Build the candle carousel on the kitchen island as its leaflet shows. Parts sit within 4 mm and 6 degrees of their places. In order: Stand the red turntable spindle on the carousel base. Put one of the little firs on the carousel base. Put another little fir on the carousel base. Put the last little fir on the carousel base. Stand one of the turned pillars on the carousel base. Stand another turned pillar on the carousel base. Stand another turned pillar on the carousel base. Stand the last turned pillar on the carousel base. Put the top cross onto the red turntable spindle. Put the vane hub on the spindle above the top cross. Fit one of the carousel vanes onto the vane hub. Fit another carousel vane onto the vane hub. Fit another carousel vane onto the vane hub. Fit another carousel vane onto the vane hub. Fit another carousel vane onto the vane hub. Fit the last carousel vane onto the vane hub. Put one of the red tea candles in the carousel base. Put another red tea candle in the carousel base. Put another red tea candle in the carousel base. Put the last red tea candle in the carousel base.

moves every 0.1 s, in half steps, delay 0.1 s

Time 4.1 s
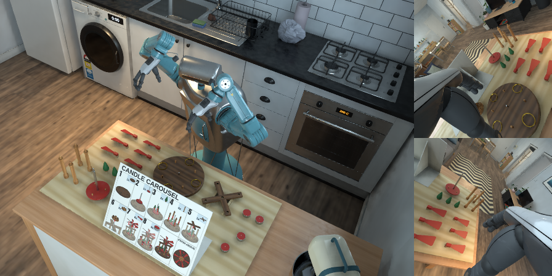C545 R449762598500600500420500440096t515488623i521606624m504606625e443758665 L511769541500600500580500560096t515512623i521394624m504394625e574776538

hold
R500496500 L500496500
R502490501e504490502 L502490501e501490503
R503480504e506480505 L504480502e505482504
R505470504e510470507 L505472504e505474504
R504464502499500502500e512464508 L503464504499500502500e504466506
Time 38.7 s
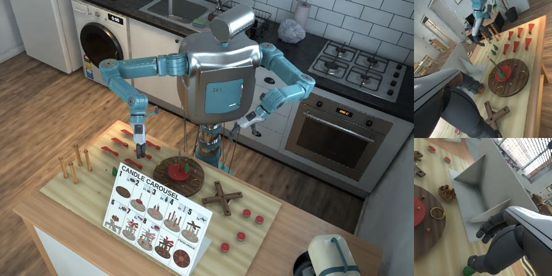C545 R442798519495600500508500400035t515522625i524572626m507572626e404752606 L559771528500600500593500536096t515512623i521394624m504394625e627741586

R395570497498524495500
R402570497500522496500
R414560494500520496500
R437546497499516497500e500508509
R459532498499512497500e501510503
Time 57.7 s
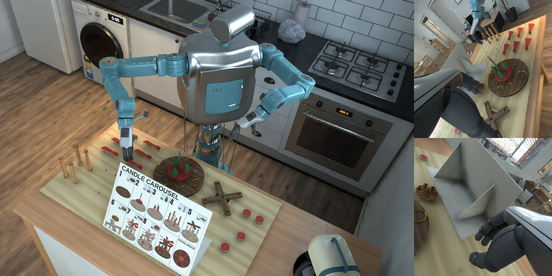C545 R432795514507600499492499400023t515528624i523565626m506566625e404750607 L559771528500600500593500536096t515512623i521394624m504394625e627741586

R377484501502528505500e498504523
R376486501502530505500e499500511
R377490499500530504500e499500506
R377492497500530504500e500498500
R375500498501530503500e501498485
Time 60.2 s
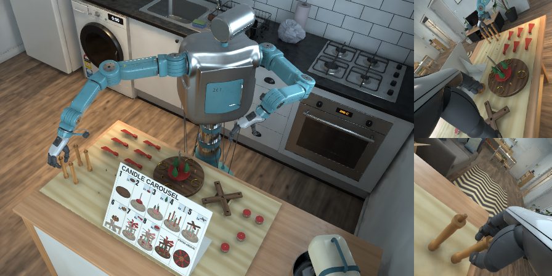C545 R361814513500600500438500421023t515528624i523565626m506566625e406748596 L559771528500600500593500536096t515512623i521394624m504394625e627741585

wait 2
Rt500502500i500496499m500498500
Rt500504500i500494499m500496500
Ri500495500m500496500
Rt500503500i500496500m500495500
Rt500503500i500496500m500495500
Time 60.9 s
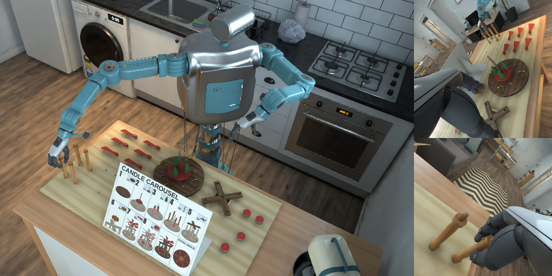C545 R361814513500600500438500421014t515532624i524560625m506561625e406748595 L559771528500600500593500536096t515512623i521394624m504394625e627741586

Rt500503500i500495500m500495500
Rt500503500i500496500m500495500
Rt500499500i500499500m500495500
Rt500501500i500499500m500499500
Rt500505499i500498499m500499499
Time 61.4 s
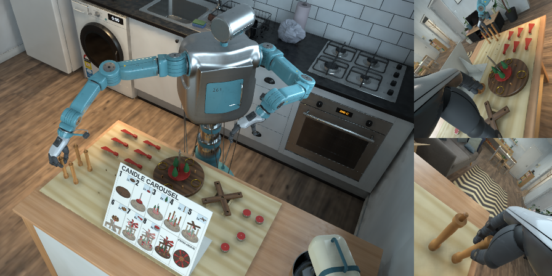C545 R361814513500600500438500421009t515532624i524556625m506556626e406748596 L559771528500600500593500536096t515512623i521394624m504394625e627741586

Rt501509498i499496499
Rt500507498i499497499m500498499
Rt500507498i499497499m500497498
hold
R500490500i499496498
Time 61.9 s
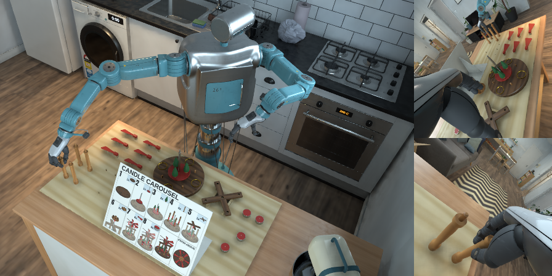C545 R361814513500600500438500421007t515535624i524556625m506557625e406748596 L559771528500600500593500536096t515512623i521394624m504394625e627741585

R500470500
R502450501500498500500t501507498
R505434504
R508420511500494500500e495506524
R516404517500488500500m500496499e493506532
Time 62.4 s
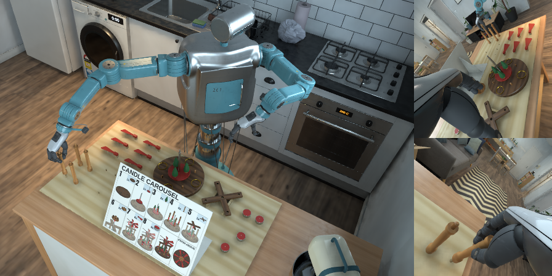C545 R362802513500600500439500421007t515535624i524556625m507557625e405748600 L559771528500600500593500536096t515512623i521394624m504394625e627741586

R533398518500484500500t501509497e494504531
R553400514502482501500i499495499m499496498e496500522
R575410505500482500500e498500514
R593426496501482498500e498496508
R605446488503484499500e501496498
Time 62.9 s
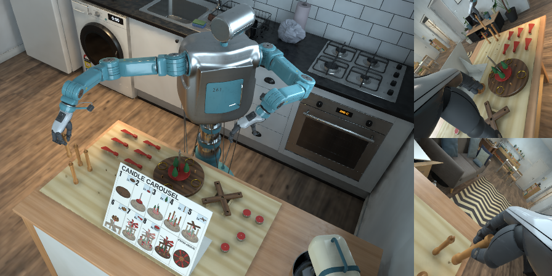C545 R375777516499600499451499413006t516535624i524556625m506556625e404748606 L559771528500600500593500536096t515512623i521394624m504394625e627741586

R614466483503482499500e501496489
R619480477501482498500e502496486
R620490475501482498500e503494479
R621498474501482498500
R620506475501482498500
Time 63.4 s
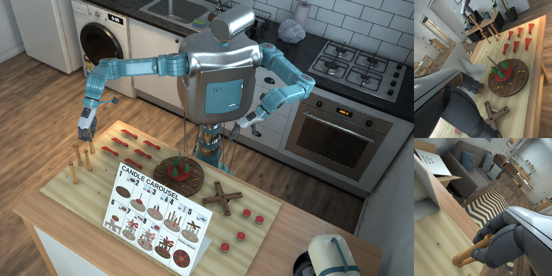C545 R408770511499600500467499406006t516536624i524556626m506556625e405747602 L559771528500600500593500536096t515512623i521394624m504394625e627741586

R620512475501484498500
R618516474501484498500
R617520474501482498500
R616524475500482500500
R617526478500482500500
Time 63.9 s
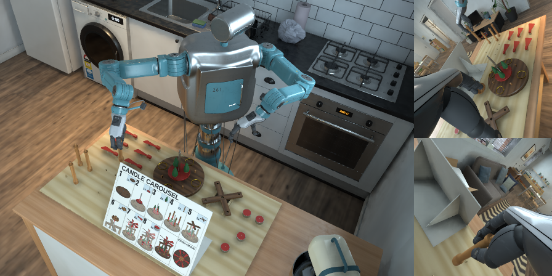C545 R436774505499600500481500402006t516536624i524556626m506556625e408743590 L559771528500600500593500536096t515512623i521394624m504394625e627741586

R616528480499482497500
R615532482499484497500
R614536483500484500500
R612540487500482500500e537490436
R611544491500482500500t500508498e541490437
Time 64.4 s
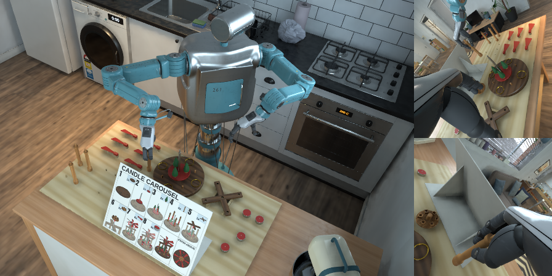C545 R467782500499600500496500400006t516536624i524556626m506556625e416741574 L559771528500600500593500536096t515512623i521394624m504394625e627741586

R608546496498484499500e543498443
R603550502498484499500e546506445
R587552508501486498500e539506456
R566554511501488498500
R540550508500492500500
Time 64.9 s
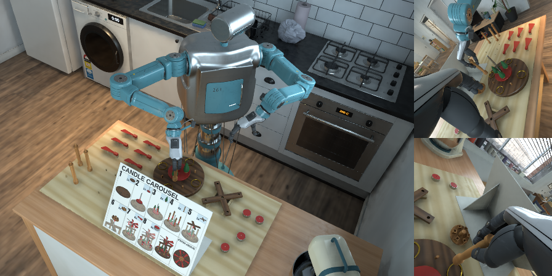C545 R492796500499600500510500400006t515535624i524556625m506556625e427742560 L559771528500600500593500536096t515512623i521394624m504394625e627741585

R520544505
R506530501
R500514500
hold
hold
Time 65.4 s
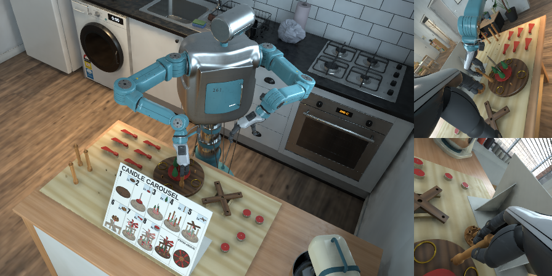C545 R496804501499600500512500401006t515535624i524556625m506556625e429744559 L559771528500600500593500536096t515512623i521394624m504394625e627741585

R500500500
hold
R503504499
R507506499
R507508499
R504510500
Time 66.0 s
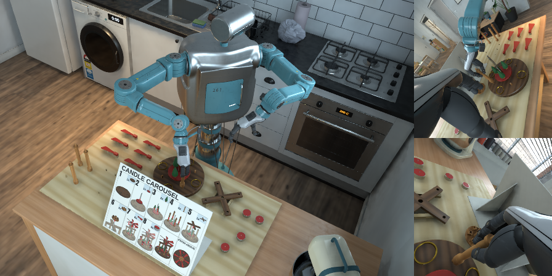C545 R498805501499600500512500401006t515535624i524556625m506556625e429745558 L559771528500600500593500536096t515512623i521394624m504394625e627741585

R500512500
R497510501
R495508502
R495508502
R495510502
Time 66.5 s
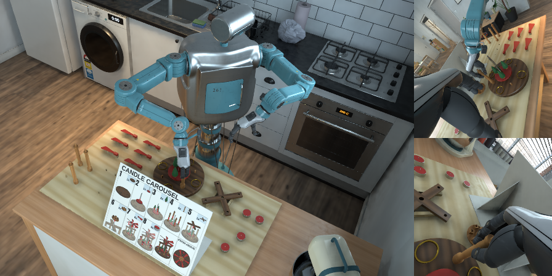C545 R497808501499600500512500401006t515535624i524556625m506556625e429746558 L559771528500600500593500536096t515512623i521394624m504394625e627741585

R497512501
R500510500t499508497i499494497m501497499
R500506500
hold
hold
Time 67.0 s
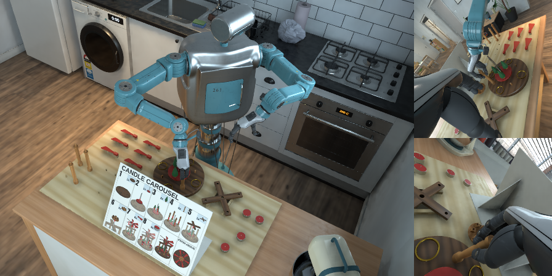C545 R496809502499600500512500401006t514535624i524554624m507557625e429746558 L559771528500600500593500536096t515512623i521394624m504394625e627741585

hold
Rt500504499i499498500m500498500
Rt501500500i500501500m500499500
Rt500499500m500501500
R500502500t500498500i500501500m500502500
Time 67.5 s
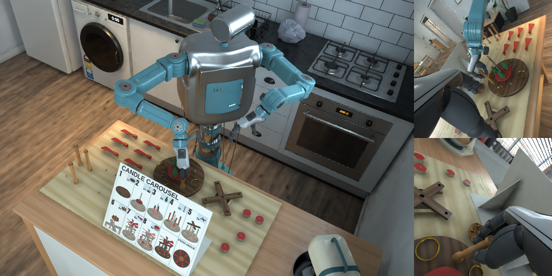C545 R496809502499600500512500401008t515534624i524556625m507557625e429746558 L559771528500600500593500536096t515512623i521394624m504394625e627741585

Rt500498500i500502500m500503500
Rt500497500i500503500m500503500
Rt500495500i500508500m500507500
Rt500496500i500508500
Rt501498500
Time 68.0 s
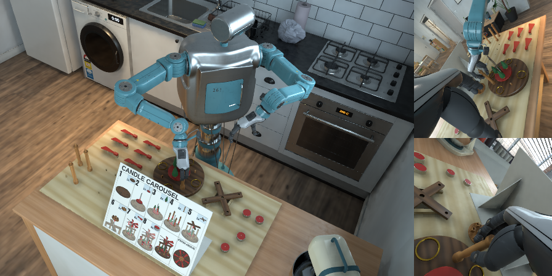C545 R496809502499600500512500401020t514529624i524563625m507564625e429746558 L559771528500600500593500536096t515512623i521394624m504394625e627741585

Rt501499500
hold
Ri500501501
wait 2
R500480500
R500458500
R500440500
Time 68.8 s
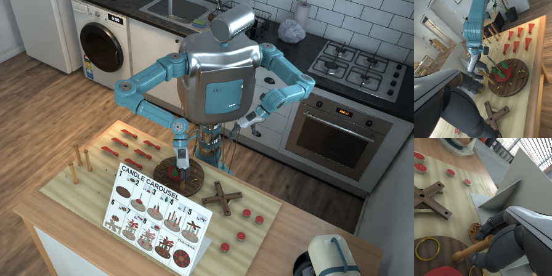C545 R497807501499600500512500401023t515528624i524566626m507566625e429745559 L559771528500600500593500536096t515512623i521394624m504394625e627741585

R497434501
R481434502500502500500
R459442503500506500500
R425456504501510498500
R397470506501512498500
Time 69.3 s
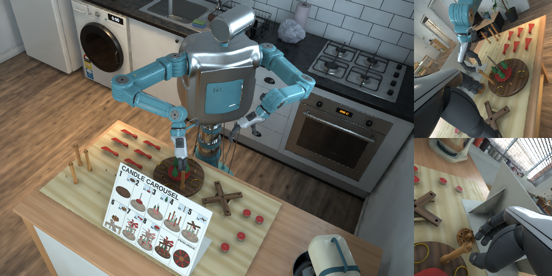C545 R491791502499600500510500400023t515528624i524566626m507566625e423741565 L559771528500600500593500536096t515512623i521394624m504394625e627741585

R381486508500514500500
R379494509500514500500
R379502507502516501500
R378506506502516501500
R378508506500516500500
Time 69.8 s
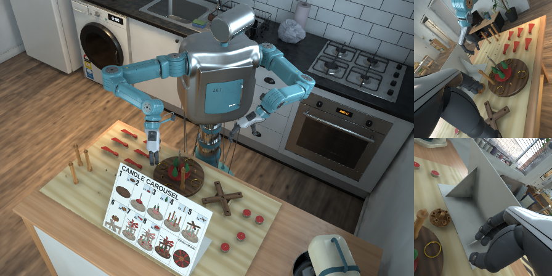C545 R460788504500600500496500400023t515528624i524566626m507566625e410744584 L559771528500600500593500536096t515512623i521394624m504394625e627741585

R378506506500514500500
R378506506499514502500
R376506505499516502500e486510549 Le498500499
R377506503500516500500e491512538
R377508501500516500500e493508528
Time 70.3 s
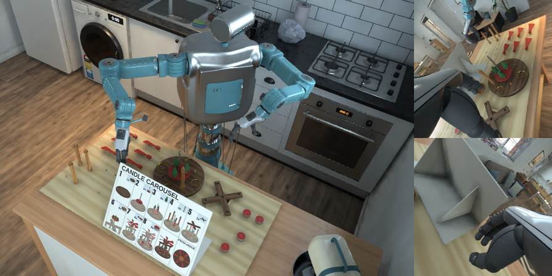C545 R427790505500600500483500401023t515528624i524566626m507566625e405746599 L559771528500600500593500536096t515512623i521394624m504394625e627741585

R377512501500514500500e495502520
R378512500500514500500e498500510
R378516500499516502500e501500498
R381520499499516502500e502500492
R390520499499514502500e506502483
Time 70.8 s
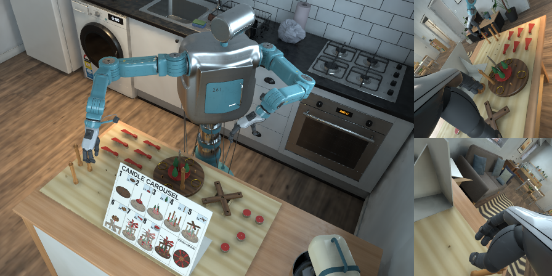C545 R395793505501600500470500405023t515528624i524566626m507566625e405746600 L559771528500600500593500536096t515512623i521394624m504394625e627741586

R402518500499512502500
R428514499499510502500
R452510499
R477504498499504502500
hold
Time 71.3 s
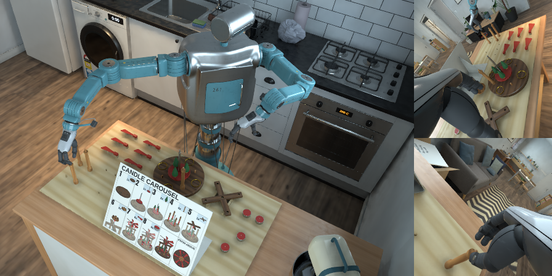C545 R375797505501600500462500408023t515528624i524566626m507566625e406746596 L559771528500600500593500536096t515512623i521394624m504394625e627741586

R500500500
R500500500500500500500
hold
hold
R502516501
R502534501
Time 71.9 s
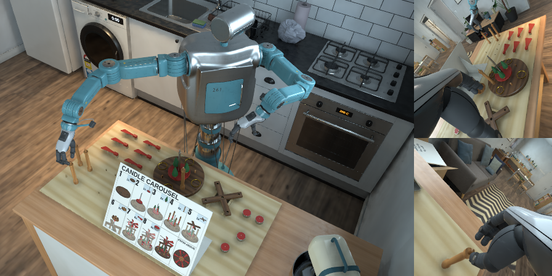C545 R375798505500600500461500408023t515528624i524566626m507566625e406746596 L559771528500600500593500536096t515512623i521394624m504394625e627741585

R500548500
R500552500
R500548500
R499542502
R499534502
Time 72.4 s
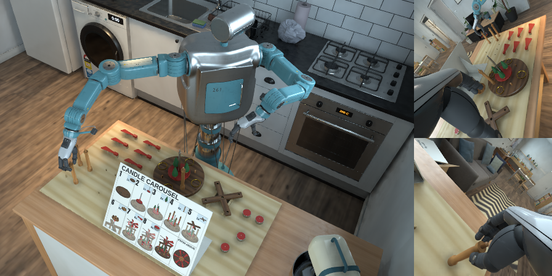C545 R375811505500600500461500408023t515528624i524566626m507566625e406747594 L559771528500600500593500536096t515512623i521394624m504394625e627741585

R500526500
hold
R500504500
hold
hold
Rt500504501i500494500m500495500
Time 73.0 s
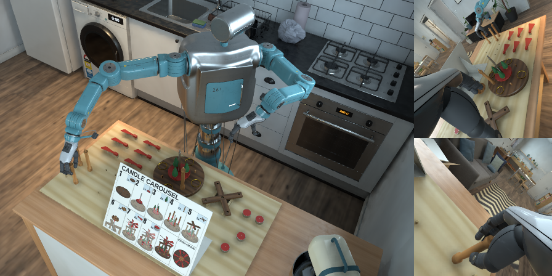C545 R374814505500600500461500408023t515528624i524566626m507566625e407747593 L559771528500600500593500536096t515512623i521394624m504394625e627741585

hold
Rt500505500i500493500m500494500
Rt500506500i500493500m500494500
Rt500506500i500493500m500494500
Rt500505500i500493500m500494500
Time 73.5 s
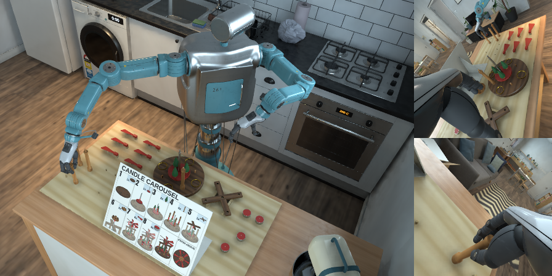C545 R374814505500600500461500408009t515534625i524557626m507558626e407747593 L559771528500600500593500536096t515512623i521394624m504394625e627741585

Rt500503499i499497499m499498499
Rt501507497i499497498m499497498
Rt501512496i498496497m499496497
Rt501512496
Ri499495498
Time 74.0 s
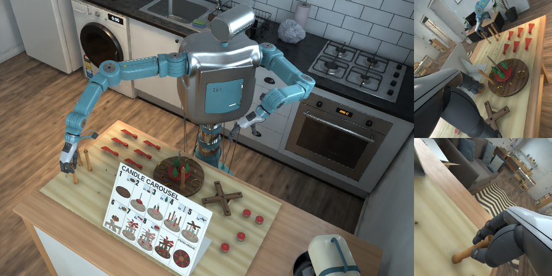C545 R374814505500600500461500408006t515535624i524555625m506557625e407747593 L559771528500600500593500536096t515512623i521394624m504394625e627741585

hold
Rm500495498
Rt500509497
hold
R500496500
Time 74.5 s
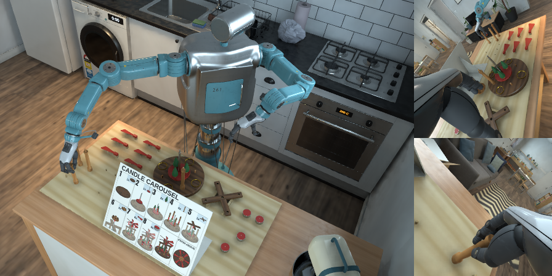C545 R374814505500600500461500408005t515536624i524555625m506557625e407747593 L559771528500600500593500536096t515512623i521394624m504394625e627741585

R500480500
R504462500
R519450502502496501500
R538446505502494501500
R569452509500490500500e494504537
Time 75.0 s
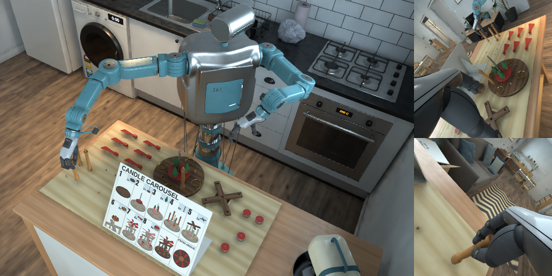C545 R378804506500600500463500407005t515536624i524555625m506557625e406746597 L559771528500600500593500536096t515512623i521394624m504394625e627741585

R598462509500484500500e493508539 Le502494501
R613474509500482500500e494506531
R617480509501482498500e498502519
R620486508501482498500e498500510
R622488509501480498500e499500502
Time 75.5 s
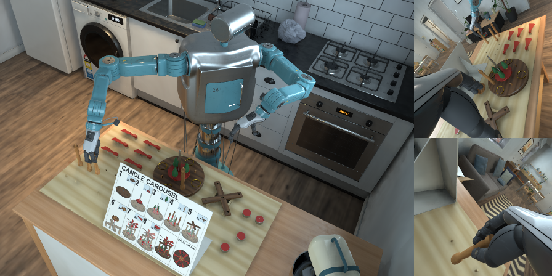C545 R407797508500600500477500403005t515536624i524555625m506557625e404747604 L559771528500600500593500536096t515512623i521394624m504394625e627740586

R621492511501480498500e501500494
R619490510501482498500
R619492510501482498500
R621492511501482498500
R620494513503480499500
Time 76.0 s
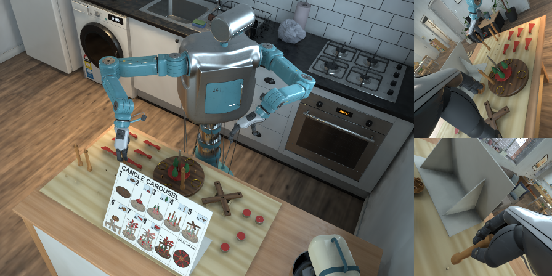C545 R442794511500600500496500400005t515536624i524555625m506557625e405746600 L559771528500600500593500536096t515512623i521394624m504394625e627741586

R619496515502480501500
R616504513500482500500
R609512514501484498500
R590522512501486498500
R567532508500488500500
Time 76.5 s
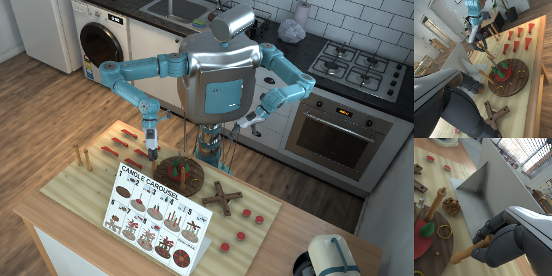C545 R467797515499600501510501400005t515536624i524555625m506557625e409745587 L559771528500600500593500536096t515512623i521394624m504394625e627741586

R538536505
R516534503
R504522502
hold
hold
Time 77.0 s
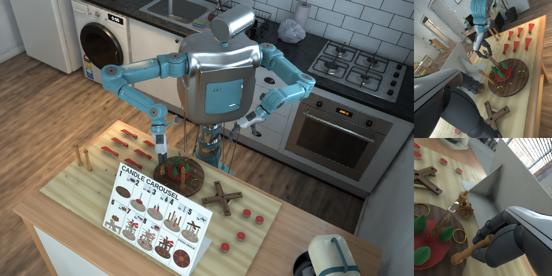C545 R472803515499600500512500401005t515536624i524555625m506557625e411745583 L559771528500600500593500536096t515512623i521394624m504394625e627741586

hold
R501502498
R500506496
R500510496
R500510496
R499510497
R500510500
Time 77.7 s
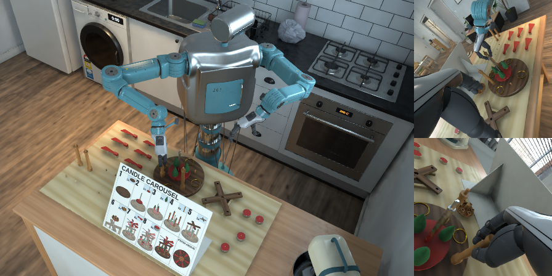C545 R472805514500600500512500401005t515536624i524555625m506557625e411746582 L559771528500600500593500536096t515512623i521394624m504394625e628741586

R500510504
R500510504
R500510504
R500510504
R501510503
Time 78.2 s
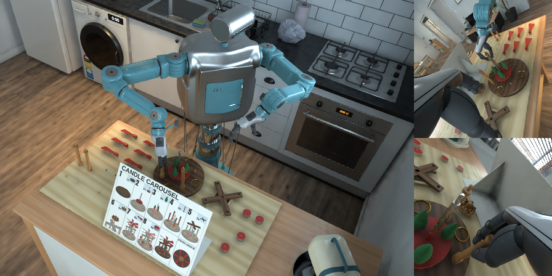C545 R472808515500600500512500401005t515536624i524555625m506557625e411746582 L559771528500600500593500536096t515512623i521394624m504394625e628741586

R499508502
R500506500
Rm500494497
hold
hold
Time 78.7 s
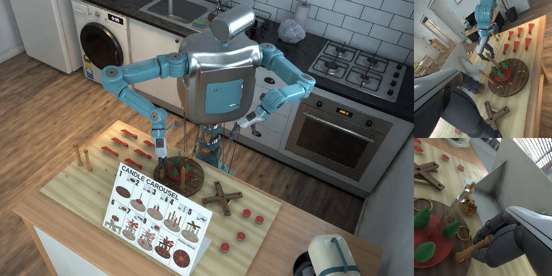C545 R472809516500600500512500401005t515536624i524555625m506557625e411746582 L559771528500600500593500536096t515512623i521394624m504394625e628741586

Rt500505498i499497499m500497498
Rt500501500i500499500m499500500
Rt500499500i500501500m500501500
Rt500499500i500502500m500502500
Rt500498500i500503500m500503500
R500500500t500498500i500503500m500503500
Rt500493500i500509500m500507500
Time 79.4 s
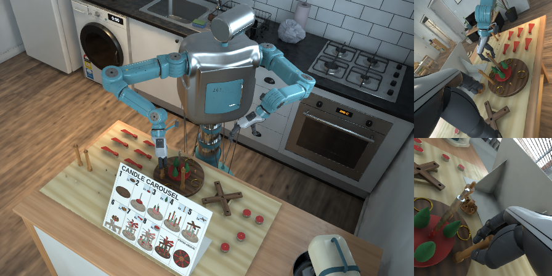C545 R472809516499600500512500401012t515532624i524558625m506560625e411746582 L559771528500600500593500536096t515512623i521394624m504394625e628741586

Rt500495500
hold
hold
Ri499501500
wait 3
R500480500
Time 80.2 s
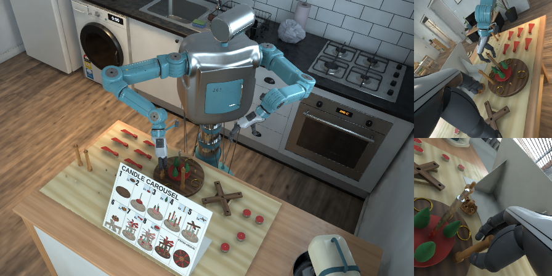C545 R472809516500600500512500401023t515528624i524566625m506566625e411746582 L559771528500600500593500536096t515512623i521394624m504394625e628741586

R500456500
R500438500
R496432503
R476434504500504500500
R450444507500508500500
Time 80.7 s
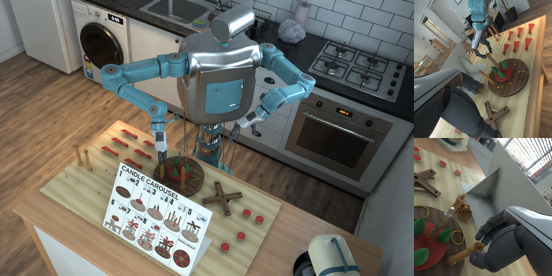C545 R472796516500600500512500401024t515528624i523566625m506566625e409744586 L559771528500600500593500536096t515512623i521394624m504394625e628741586

R418462514501512498500e477508567 Le498500499
R391478519501516498500e475516585
R379492522500518500500e481520591
R376502523502518501500e486516586
R376506523500518500500e491514580
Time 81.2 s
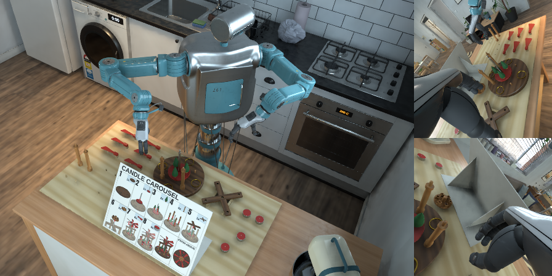C545 R443789521500600500498500400024t515528624i523566625m506566625e404748606 L559771528500600500593500536096t515512623i521394624m504394625e628740586

R374506522500520500500e497512572
R374506522499520502500e500512560
R375504520499518502500e503512550
R375506520500518500500e503508541
R375508520500520500500e502502528
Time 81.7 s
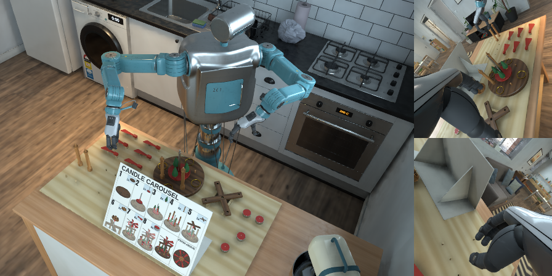C545 R410791526501600500481500402024t515528624i523566625m506566625e404751622 L559771528500600500593500536096t515512623i521394624m504394625e628740586

R375514520501520503500e503506517
R378518519501518503500
R386522517500518500500
R397522515500516500500
R424518510499512502500e500506491
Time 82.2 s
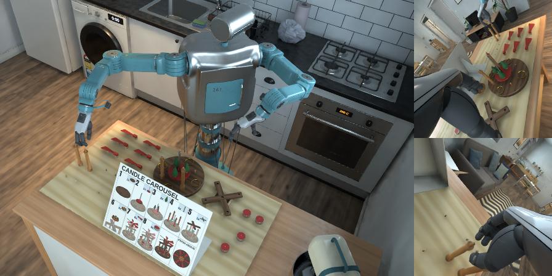C545 R379795531501600500465501406024t515528624i523566625m506566625e404751624 L559771528500600500593500536096t515512623i521394624m504394625e628741586

R451514505499508502500
R475506501
hold
hold
hold
